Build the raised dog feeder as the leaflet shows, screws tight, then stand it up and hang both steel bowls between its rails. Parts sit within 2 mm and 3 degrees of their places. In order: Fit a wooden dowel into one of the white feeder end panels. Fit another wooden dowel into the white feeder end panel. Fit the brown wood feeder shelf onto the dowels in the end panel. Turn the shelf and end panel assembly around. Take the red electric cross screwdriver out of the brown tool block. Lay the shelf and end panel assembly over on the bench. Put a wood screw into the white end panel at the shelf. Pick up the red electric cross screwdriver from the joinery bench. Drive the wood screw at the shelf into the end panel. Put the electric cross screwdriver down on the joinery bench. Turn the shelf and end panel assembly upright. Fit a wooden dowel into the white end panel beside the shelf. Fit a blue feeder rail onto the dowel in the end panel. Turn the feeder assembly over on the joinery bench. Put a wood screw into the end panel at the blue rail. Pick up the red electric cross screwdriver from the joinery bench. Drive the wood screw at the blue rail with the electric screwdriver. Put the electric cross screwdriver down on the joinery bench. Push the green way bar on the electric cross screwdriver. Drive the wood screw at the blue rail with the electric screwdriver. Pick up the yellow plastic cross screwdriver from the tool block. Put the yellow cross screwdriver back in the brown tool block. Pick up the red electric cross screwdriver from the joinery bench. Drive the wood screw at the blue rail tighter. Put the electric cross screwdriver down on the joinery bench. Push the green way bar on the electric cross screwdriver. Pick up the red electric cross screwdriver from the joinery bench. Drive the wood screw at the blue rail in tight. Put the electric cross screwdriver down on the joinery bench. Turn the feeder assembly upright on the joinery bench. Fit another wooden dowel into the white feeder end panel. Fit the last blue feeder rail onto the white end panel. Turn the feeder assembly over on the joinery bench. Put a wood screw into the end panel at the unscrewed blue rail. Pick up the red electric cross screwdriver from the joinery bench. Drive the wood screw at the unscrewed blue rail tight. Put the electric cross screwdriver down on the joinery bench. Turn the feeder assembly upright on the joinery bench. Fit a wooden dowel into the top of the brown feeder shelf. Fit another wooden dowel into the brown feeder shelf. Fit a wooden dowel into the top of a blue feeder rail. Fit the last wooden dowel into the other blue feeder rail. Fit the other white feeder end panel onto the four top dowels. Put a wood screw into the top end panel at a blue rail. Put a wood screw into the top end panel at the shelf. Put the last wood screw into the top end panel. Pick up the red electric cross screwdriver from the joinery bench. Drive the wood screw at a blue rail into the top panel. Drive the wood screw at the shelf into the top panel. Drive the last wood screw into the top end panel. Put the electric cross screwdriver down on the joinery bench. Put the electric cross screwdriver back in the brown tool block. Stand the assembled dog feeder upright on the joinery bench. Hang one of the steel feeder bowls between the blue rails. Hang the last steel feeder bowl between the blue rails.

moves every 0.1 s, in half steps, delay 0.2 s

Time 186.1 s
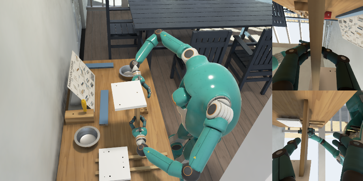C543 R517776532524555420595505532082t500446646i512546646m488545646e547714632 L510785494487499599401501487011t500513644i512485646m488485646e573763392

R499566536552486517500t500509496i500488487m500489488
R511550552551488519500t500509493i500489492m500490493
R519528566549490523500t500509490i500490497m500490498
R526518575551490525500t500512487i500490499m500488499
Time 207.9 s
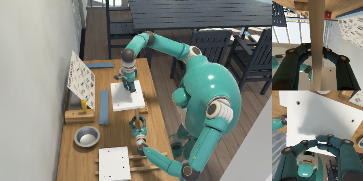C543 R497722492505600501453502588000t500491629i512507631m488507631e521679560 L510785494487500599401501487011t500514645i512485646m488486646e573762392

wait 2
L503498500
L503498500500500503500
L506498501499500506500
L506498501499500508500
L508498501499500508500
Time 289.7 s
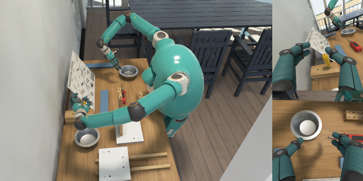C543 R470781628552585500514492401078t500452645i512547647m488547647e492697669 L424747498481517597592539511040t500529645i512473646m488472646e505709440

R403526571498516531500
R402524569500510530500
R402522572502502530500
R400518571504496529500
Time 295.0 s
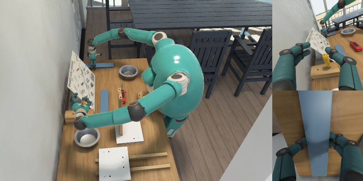C543 R415815670500600500513500401053t500465645i512535646m488535646e483726660 L424747499481517597592539511041t500530645i512472646m488471646e505709440

R514396499500506500500 Li500498500
R527384500498508501500
R534382500497510502500
R539380499497512502500
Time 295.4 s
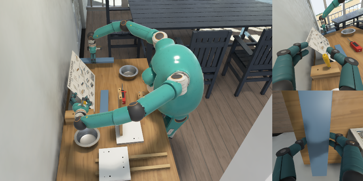C543 R417798670499600500509500400053t500465645i512535646m488535646e486714665 L424746498481517597592539511049t500534645i512467646m488468646e505709440

R539380499500514503500
R539384499498514501500
R536392498497512502500
R526416498498508501500
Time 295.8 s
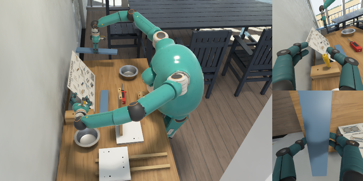C543 R425772670497600499500499400053t500465645i512535646m488535646e498698675 L424746499481517597592539511050t500534645i512467646m488467646e505709440

R517444500498506501500
R506474498
R502492499
hold
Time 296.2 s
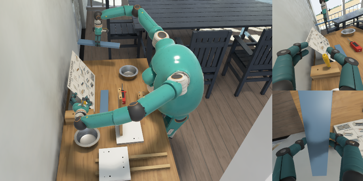C543 R430756670495600498494498400053t500465645i512535646m488535646e507691679 L424747498481517597592539511050t500534645i512467646m488467646e505709440

R500498500
hold
B498503500
B494508500
B490514500
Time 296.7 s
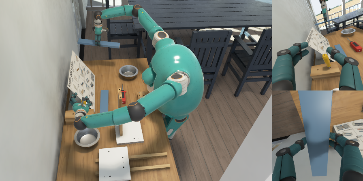C543 R430756670495600498494498400053t500465645i512535646m488535646e508691679 L424747498481517597592539511050t500534645i512467646m488467646e505709440

B486519500
B482524500
B479528500
B476531499
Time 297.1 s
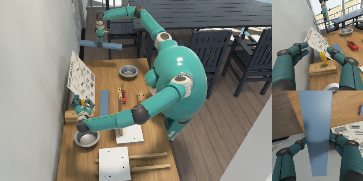C543 R436756664495600498494498400053t500465645i512535646m488535646e512691675 L430746493481517597592539511050t500534645i512467646m488467646e509709435

B475533499
B474535500
B473536500
B472537500
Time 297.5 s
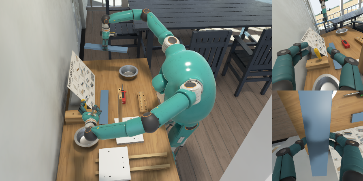C543 R448756652495600498494498400053t500465645i512535646m488535646e524691663 L442746480481517597592539511050t500534645i512467646m488467646e520709423

B473536500
B475533500
B477531499
B480527499
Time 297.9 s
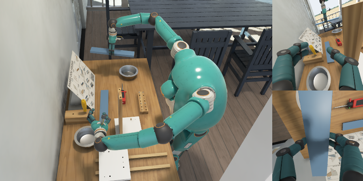C543 R462756637495600498494498400053t500465645i512535646m488535646e537691649 L456746466481517597591539511050t500534645i512467646m488467646e534709409

B483523500
B486519500
B490514500
B494508500
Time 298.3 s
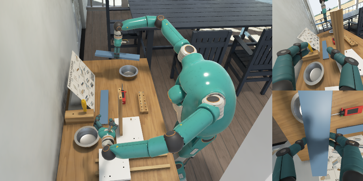C543 R472756626495600498494498400053t500465645i512535646m488535646e549691636 L466746455481516597592539511050t500534645i512467646m488467646e546709397

hold
hold
hold
hold
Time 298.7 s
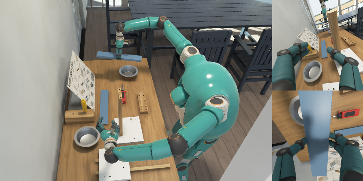C543 R474756625495600498494498400053t500465645i512535646m488535646e551691634 L468746453481517597592539511050t500534645i512467646m488467646e548709395

hold
R507500482496504495500 L502492503495504504500
R513504463490508490500 L504482509490508507500
R524506435483514483500 L507468520484514512500
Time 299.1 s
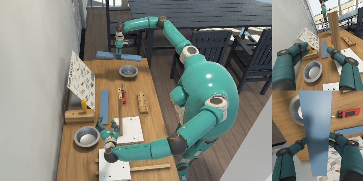C543 R474756624495600498494497400053t500465645i512535646m488535646e551691634 L468746454482517597591539511050t500534645i512467646m488467646e547709395

R534508411475520476500 L511456525476518518500
R539510394471522471500 L513448528473522520500
R541512390470524470500 L514448529471524521500
R540512392468524469500 L514448532471524521500
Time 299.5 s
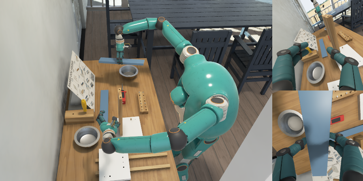C543 R480758608509598483481485403053t500465645i512535646m488535646e549691633 L469739458490529595587549494050t500534645i512467646m488467646e547702397

R542512395468524469500 L514450537470526520500
R544510401468524466500e488510494 L518458541467526519500
R544510408467526465500 L520462547465528520500
R545510412467526465500 L522466551467530519500
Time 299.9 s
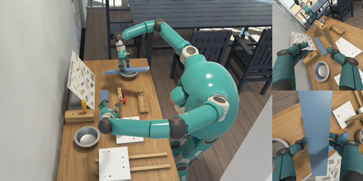C543 R490761585525587459459471413053t500465645i512535646m488535646e545694632 L472729465501549587575557467050t500534645i512467646m488467646e545690402

R547514416466526463500 L522472553466530518500
R546514414466526463500 L521470556464530519500
R544512415467526462500 L523470555464528519500
R539508414467528462500 L529472553464528519500
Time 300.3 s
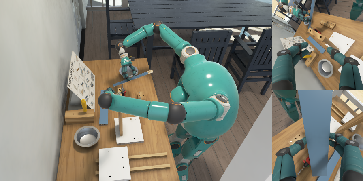C543 R500763565536566434435467431053t500465645i512535646m488535646e544698631 L477722476510570571557554438050t500534645i512467646m488467646e543679412

R529504411468528464500 L535472551461526518500
R514498408468528464500 L546470548457522516500
R502492404468530464500e478536487 L554470547455520516500e531428566
R493488406470530465500 L559472543455518516500e537430567
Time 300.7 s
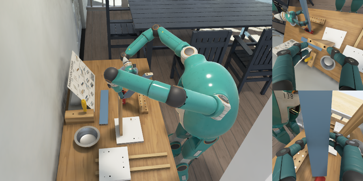C543 R508763543535534413413476456053t500465645i512535646m488535646e542707631 L485715488511590542533536413050t500534645i512467646m488467646e545663428

R491486410472530466500 L558472539457518516500e537440567
R492488424476526471500 L549476533465514513500e533454558
R493490440481520477500 L539482526472510509500e528466551
R495492459488514487500 L526488518480508507500e521476539
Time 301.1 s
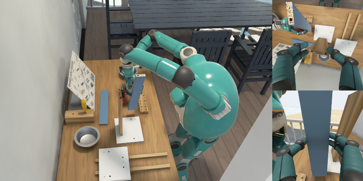C543 R506760526523510403403492477053t500465645i512535646m488535646e538714629 L496710495504599514519513403050t500534645i512467646m488467646e551652439

R497498475494508492500 L517496513488506504500e508490524
R499498488496504495500 L508498507
L502498503497500500500
hold
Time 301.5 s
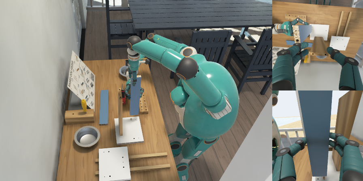C543 R505759518515501401401500485053t500465645i512535646m488535646e536720627 L501708498500600501514501401050t500534645i512467646m488467646e556647447

hold
R500500500
hold
hold
R498504501 L501500514
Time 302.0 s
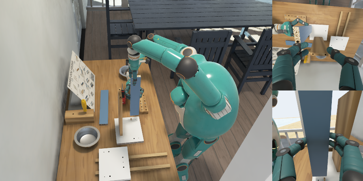C543 R505759518514500401401500486053t500465645i512535646m488535646e536720627 L501708498500600500514500401050t500534645i512467646m488467646e556647448

R497510500 L500500534
R496516501 L498502558
R494520502498500501500 L496506572
R496516501 L497512564
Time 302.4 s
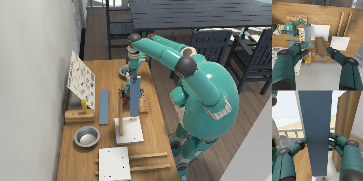C543 R504760518514500401401500486053t500465645i512535646m488535646e536721626 L501708503500600500514500401050t500534645i512467646m488467646e555648451

R497510500 L499514543
L500512520
hold
L502504499
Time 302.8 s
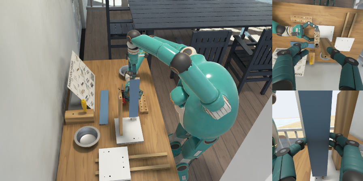C543 R504764518514499401401500486053t500465645i512535646m488535646e535723625 L500710515501600500514500401050t500534645i512467646m488467646e552651461

hold
L500500500
hold
hold
hold
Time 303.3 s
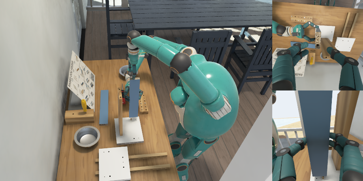C543 R504764518514500401401500486053t500465645i512535646m488535646e535723625 L500711515500600500514500401050t500534645i512467646m488467646e552651462

hold
R498502501 L499506498
R498504501 L498514497
R500508500 L496528498501500502500
R500512500 L496540498
R500516500 L499552498
R500516500 L499560498
